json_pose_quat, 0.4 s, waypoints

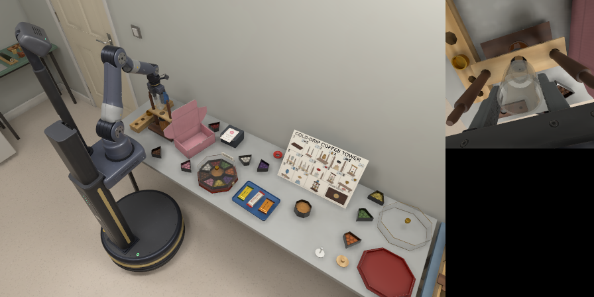R 488 98 276, 0 0 -100, -2 -100 0, 53. Base. Camera -505 -1186 1476, 53 42 -73, 59 -81 -4
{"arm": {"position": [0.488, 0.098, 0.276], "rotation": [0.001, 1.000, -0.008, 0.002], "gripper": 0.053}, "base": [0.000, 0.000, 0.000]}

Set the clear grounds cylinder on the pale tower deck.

{"arm": {"position": [0.488, 0.101, 0.251], "gripper": 0.046}}
